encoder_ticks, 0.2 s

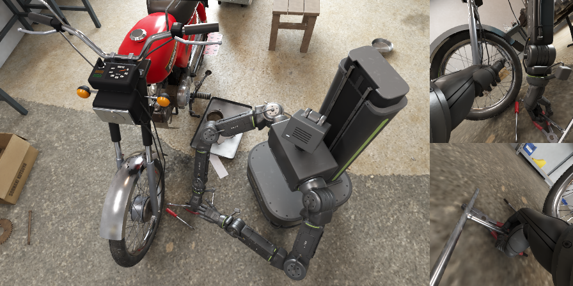R joints 79 16 -139 71 14 -3 93, 537 -61 12, -4 3 -100, 69 72 0, 0, tips 15 35 91, 16 42 92, 6 38 53, -8 36 47, -19 35 43. L joints 30 40 -59 108 17 -16 35, 505 14 186, 38 -50 -78, -58 53 -62, 0, tips 54 -80 67, 19 -68 88, 4 -71 93, -11 -65 89, -26 -58 76. Torso joints 38. Base. Camera 472 393 1551, -9 -47 -88, -95 31 -7
2944,2233,467,2852,2207,2009,3102,0,15,35,91,16,42,92,6,38,53,-8,36,47,-19,35,43,2390,2505,1372,3273,2239,1870,2443,0,54,-80,67,19,-68,88,4,-71,93,-11,-65,89,-26,-58,76,38,0,0,2048

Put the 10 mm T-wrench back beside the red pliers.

2945,2233,467,2852,2207,2010,3102,0,21,61,65,23,17,63,6,38,53,-9,36,47,-18,35,43,2390,2505,1373,3273,2239,1871,2443,0,55,-80,67,19,-68,88,4,-71,93,-11,-66,89,-27,-57,77,38,0,0,2048
